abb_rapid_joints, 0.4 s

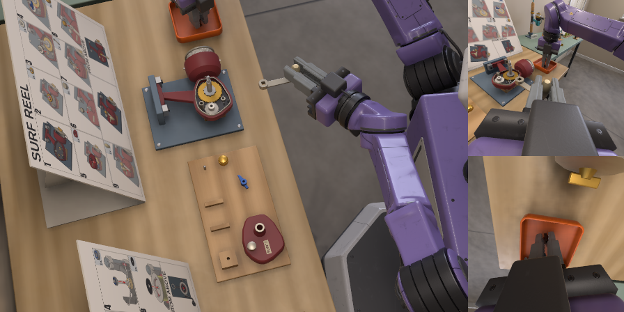R joints 146 55 36 76 81 115 30, 525 -453 23, 0 0 -100, 87 49 0, 10. L joints 151 4 78 118 -124 -50 132, 351 -232 146, 63 -75 -17, -77 -64 0, 16. Torso joints 464. Base. Camera 491 477 1321, -1 -42 -91, -100 8 -3
T_ROB_R: MoveAbsJ [145.9,54.6,36.1,76.1,80.7,114.7,30.3], vmax, fine, tool0;
T_ROB_R: g_MoveTo 10.3;
T_ROB_L: MoveAbsJ [151.4,3.5,77.9,117.8,-124.0,-50.3,132.1], vmax, fine, tool0;
T_ROB_L: g_MoveTo 16.5;
Set_torso [464.0];
Set_base [0.0,0.0,0.0];

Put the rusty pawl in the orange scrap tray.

T_ROB_R: MoveAbsJ [146.0,54.7,36.1,76.3,80.7,114.6,30.5], vmax, fine, tool0;
T_ROB_R: g_MoveTo 24.3;
T_ROB_L: g_MoveTo 0.0;
Set_base [0.1,0.0,0.0];
